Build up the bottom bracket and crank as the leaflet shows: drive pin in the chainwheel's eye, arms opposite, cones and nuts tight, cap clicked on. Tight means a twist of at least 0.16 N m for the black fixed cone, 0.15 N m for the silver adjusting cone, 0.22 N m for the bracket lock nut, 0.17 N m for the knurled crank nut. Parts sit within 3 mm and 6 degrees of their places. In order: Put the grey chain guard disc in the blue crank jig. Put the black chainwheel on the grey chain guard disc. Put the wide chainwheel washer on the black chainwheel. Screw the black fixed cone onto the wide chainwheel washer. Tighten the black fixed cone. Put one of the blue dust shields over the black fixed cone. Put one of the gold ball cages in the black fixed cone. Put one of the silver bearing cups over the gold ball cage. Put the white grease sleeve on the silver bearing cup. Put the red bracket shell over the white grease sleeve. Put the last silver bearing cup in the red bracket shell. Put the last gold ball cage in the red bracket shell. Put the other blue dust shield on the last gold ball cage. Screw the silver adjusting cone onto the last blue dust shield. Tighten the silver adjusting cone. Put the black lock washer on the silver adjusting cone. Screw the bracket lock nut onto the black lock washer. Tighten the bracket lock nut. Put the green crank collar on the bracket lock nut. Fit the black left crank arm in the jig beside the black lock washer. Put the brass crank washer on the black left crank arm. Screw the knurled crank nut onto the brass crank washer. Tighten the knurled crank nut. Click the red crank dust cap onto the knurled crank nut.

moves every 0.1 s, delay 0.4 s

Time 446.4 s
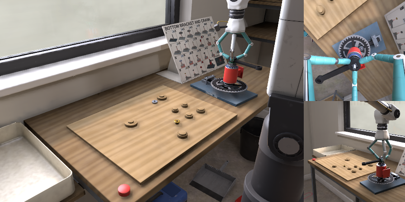C527 R590597524506600501533498595027t500482666i517511666m482511667e647484471

R502487499500501506500t500498500i502501500m499501500
R502483499t500494500i505503500m496503500
R501483498500500504500t500493500m496502499
R500488498m497501499
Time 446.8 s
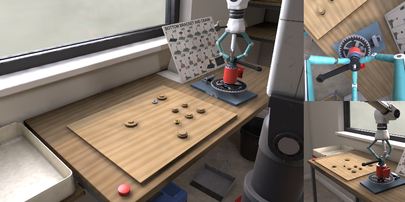C527 R590597524506600500532498595030t500480667i518511667m480512668e647484471

Rm499499500
R500497498
hold
Ri500499501
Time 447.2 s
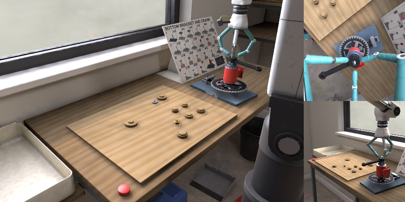C527 R590592524500600501533499594042t500473667i523514667m477515667e650482468

hold
hold
hold
R500500499
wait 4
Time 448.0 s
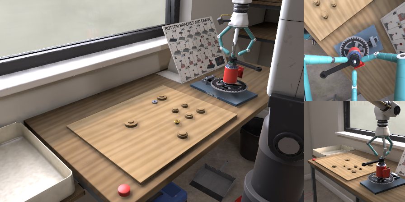C527 R590591524500600500533500594043t500472667i524513668m476514668e651482467

R499487498t500504501i495498500m505498500
R496478495
R483476484t500505500i496498500m504498500
R468484470t500503498i496498498m503498498
R456497460t500509495i490494495m510494495e490507509
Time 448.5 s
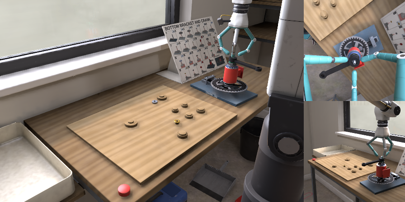C527 R590592524500600500533500594042t500472667i524513668m476514668e650482468

R451508455t500501500i501500500m500500501e484512514
R449517455t500498502i504502502m497501502e478515518
R450523455e475516520
R451526455499499500500t500499501
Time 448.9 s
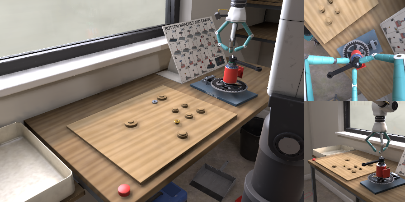C527 R586586520499600501533500594031t500478667i518511667m481511667e651481467

R451527455
R452526454
R453525453
R454524451
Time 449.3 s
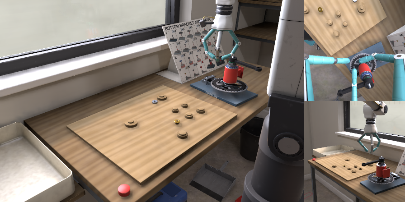C527 R568592505500600501533499594030t500478667i519511667m482510667e645485472

R456523449
R459524446
R462524444
R465525442e456525511
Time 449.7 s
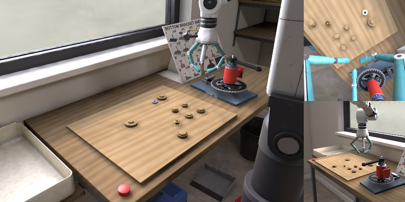C527 R551601491500600500532500595030t500479667i519511667m481510667e634492479

R469525442
R473527446
R477528453
R485529466
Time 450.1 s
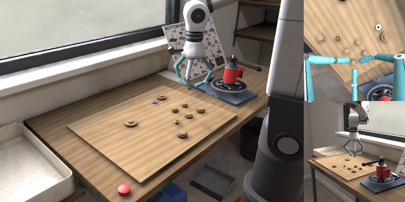C527 R537609474500600500532500595030t500479667i519511667m481510667e620501485

R491526480
R497518490
hold
hold
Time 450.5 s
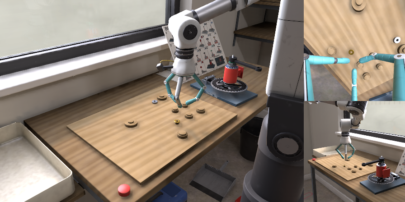C527 R528618457500600500532500595030t500479667i519511667m481510667e605510488

hold
hold
hold
hold
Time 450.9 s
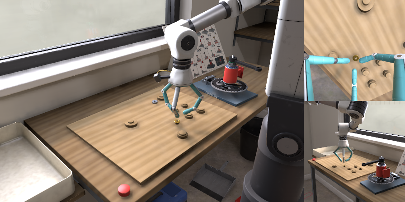C527 R526624453500600500532500595030t500479667i519511667m481510667e599515487

R498505501
R496512502
R496516502
R497516501
R499515500
R500514499
hold
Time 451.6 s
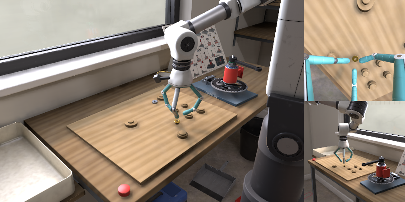C527 R526626454500600500532500595030t500479667i519511667m481510667e599515487

R500504498
hold
hold
hold
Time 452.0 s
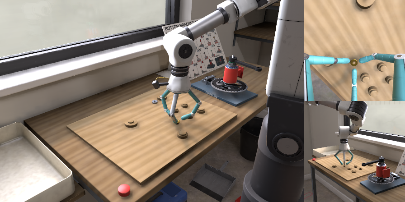C527 R525632455500600500532500595030t500479667i519511667m481510667e597518487

R500499499t500505500i496498500m504498500
hold
Rt500505500i496498500m504498500
Rt500505500i496497500m504498500
Rt500505500i496497500m504498500
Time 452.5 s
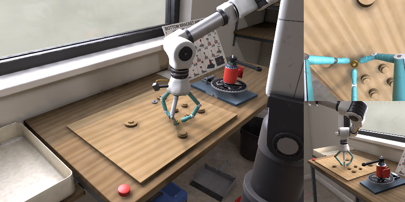C527 R525633454500600500532500595030t500479667i519511667m481510667e597518487

Rt500499500i500499500m500500501
Rt500502498i497499498m503498498
Rt500505496i495497496m506496496
hold
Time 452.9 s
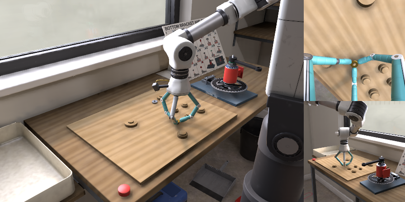C527 R525633455500600500532500595019t500485668i514508667m486508667e597519487

Rt500503499i496498499m504497498
Rm503498499
hold
hold
R501497499
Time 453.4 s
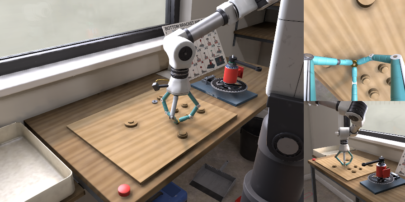C527 R525633455500600500532500595014t500488665i512507666m488507666e597518487

R501492499
R500485499
R500478499
R503470504
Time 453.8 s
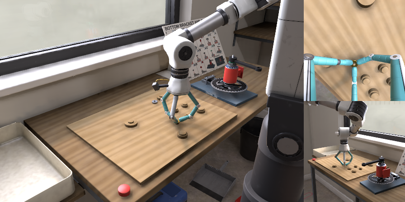C527 R525633455500600500532500595014t500488665i512507666m488507666e597518487

R507464512
R513460525
R519460536
R525462544
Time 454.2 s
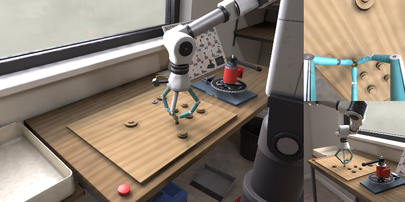C527 R525628455500600500532500595014t500488666i512507667m488507666e598517487

R527463549
R531465550
R533466549
R536467547
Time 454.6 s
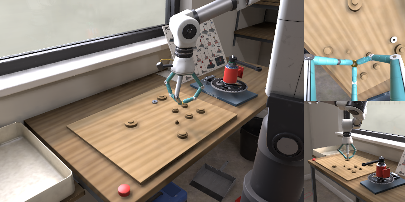C527 R530616463500600500532500595014t500488666i512507667m488507666e606510487

R539467545
R541466543
R543466541
R546467539
